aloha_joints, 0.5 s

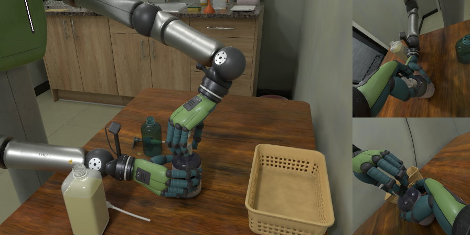R joints 16 -1 -30 69 -25 -3 114, 626 79 827, 42 88 -21, 90 -43 1, 61, tips 17 7 124, 22 81 126, 5 83 126, -12 85 121, -27 82 109. L joints 71 10 -74 34 105 -90 -104, 619 79 883, 1 1 -100, 56 83 1, 27, tips 16 -26 124, 21 -68 125, 3 -67 125, -13 -61 122, -28 -64 109. Camera 962 -449 1293, -51 73 -46, 83 56 -4
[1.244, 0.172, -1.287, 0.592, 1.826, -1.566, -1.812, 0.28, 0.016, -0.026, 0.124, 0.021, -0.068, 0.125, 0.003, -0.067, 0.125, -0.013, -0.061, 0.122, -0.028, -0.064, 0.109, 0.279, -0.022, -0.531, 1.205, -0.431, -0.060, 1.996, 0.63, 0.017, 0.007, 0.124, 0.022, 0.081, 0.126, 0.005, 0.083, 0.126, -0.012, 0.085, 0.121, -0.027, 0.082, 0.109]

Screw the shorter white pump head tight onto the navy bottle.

[1.190, 0.366, -1.299, 0.937, 1.834, -1.275, -1.360, 0.57, 0.015, -0.012, 0.124, 0.021, -0.082, 0.125, 0.004, -0.082, 0.126, -0.013, -0.082, 0.122, -0.027, -0.085, 0.109, 0.282, -0.018, -0.538, 1.201, -0.421, -0.066, 2.003, 0.48, 0.019, 0.045, 0.117, 0.021, 0.061, 0.122, 0.004, 0.070, 0.123, -0.012, 0.080, 0.121, -0.028, 0.079, 0.109]
